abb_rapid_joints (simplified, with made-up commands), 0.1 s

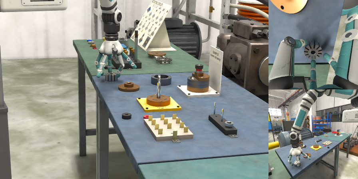R joints -40 72 82 0 26 -73, 494 362 35, 0 0 -100, -39 92 0, 68, tips 0 -41 147, 112 -36 129, 25 34 146, -25 34 146, -112 -36 129. Torso joints 913. Base. Camera -222 -1446 542, 40 87 -29, 91 -41 2
MoveAbsJ [-39.7,71.8,81.8,0.1,26.2,-73.2], v10, fine, tool0;
g_MoveTo 67.6;
Set_thumb [0.0,-41.0,146.8];
Set_index [112.5,-36.5,129.4];
Set_middle [24.7,34.1,146.3];
Set_ring [-24.8,34.1,146.3];
Set_little [-112.5,-36.4,129.4];
Set_torso [913.3];
Set_base [0.0,0.0,0.0];

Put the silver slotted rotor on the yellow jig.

MoveAbsJ [-39.8,73.0,81.0,0.1,25.7,-73.2], v80, fine, tool0;
g_MoveTo 58.1;
Set_thumb [0.0,-35.1,146.8];
Set_index [112.3,-36.5,128.7];
Set_middle [21.7,30.1,146.3];
Set_ring [-21.8,30.1,146.3];
Set_little [-112.3,-36.5,128.7];
